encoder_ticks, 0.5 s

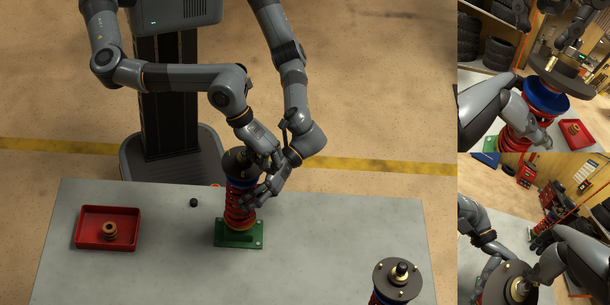R joints 79 23 -51 70 62 -71 19, 698 74 367, 0 -1 -100, 77 63 -1, 41, tips 18 20 124, 26 77 125, 6 77 125, -13 40 66. L joints 33 22 -13 80 81 -60 18, 663 42 232, -24 -85 -47, -96 28 -2, 96, tips 17 13 122, 29 -107 123, 6 -107 125, -13 -40 66. Torso joints 659. Base. Camera 1735 -348 1725, -61 20 -77, 28 96 3
2947,2305,1467,2846,2759,1238,2262,41,18,20,124,26,77,125,6,77,125,-13,40,66,2429,2296,1901,2963,2965,1368,2258,96,17,13,122,29,-107,123,6,-107,125,-13,-40,66,659,0,0,2048

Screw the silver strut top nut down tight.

2897,2354,1477,2991,2731,1202,2329,44,17,16,123,26,77,125,6,77,124,-13,40,66,2430,2296,1900,2961,2965,1368,2257,96,17,13,122,29,-107,124,6,-108,124,-13,-41,67,659,0,0,2048
